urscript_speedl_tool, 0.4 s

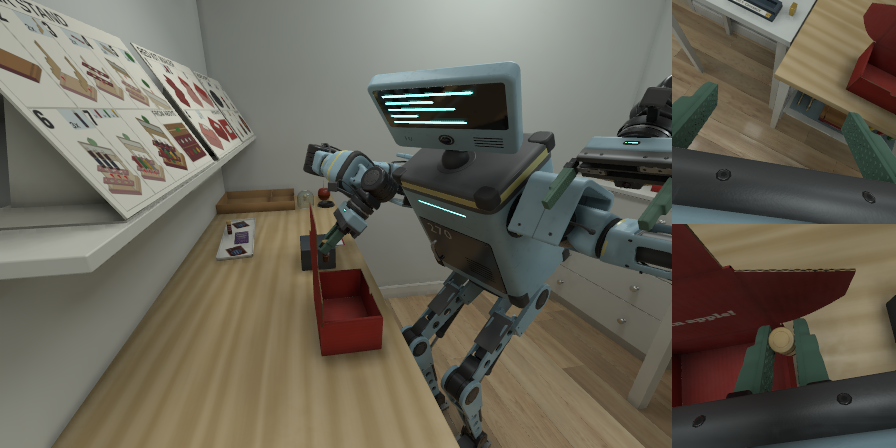R -34 327 697, -66 74 -11, -18 -1 98, 18. L 374 140 417, -65 67 -35, -43 5 90, 110. Base. Camera 478, -1 35 93, 100 1 0

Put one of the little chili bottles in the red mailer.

speedl(in_tool([0.011, -0.240, 0.014, 0.04, 0.01, -0.04]), a=5) # right
rq_move(218) # right
speedl(in_tool([0.000, 0.000, 0.000, 0.00, 0.00, 0.00]), a=5) # left
rq_move(0) # left
set_base([0.000, 0.000, 0.000])
